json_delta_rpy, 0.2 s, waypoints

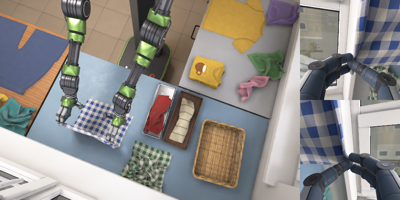R 829 -143 233, 97 0 -22, 22 0 97, 0, tips 0 -6 143, 12 6 144, -12 7 144. L 829 140 233, 98 0 -22, -22 0 -98, 0, tips 0 6 142, 12 -3 144, -12 -5 144. Base. Camera 785 333 1268, -22 -7 -97, -35 94 1

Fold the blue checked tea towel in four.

{"right": {"position": {"x": -2.4, "y": -0.3, "z": 0.5}, "thumb": {"thumb_x": 0.0, "thumb_y": 13.6, "thumb_z": -7.3}, "index": {"index_x": 0.0, "index_y": -10.3, "index_z": -4.7}, "middle": {"middle_x": 0.0, "middle_y": -10.5, "middle_z": -4.9}}, "left": {"position": {"x": -2.3, "y": -0.6, "z": -0.6}, "thumb": {"thumb_x": 0.0, "thumb_y": -13.4, "thumb_z": -7.1}, "index": {"index_x": 0.0, "index_y": 10.2, "index_z": -5.1}, "middle": {"middle_x": 0.0, "middle_y": 10.2, "middle_z": -4.9}}, "base": {"forward": 2.3, "left": 0.0, "turn_left": 0.0}}
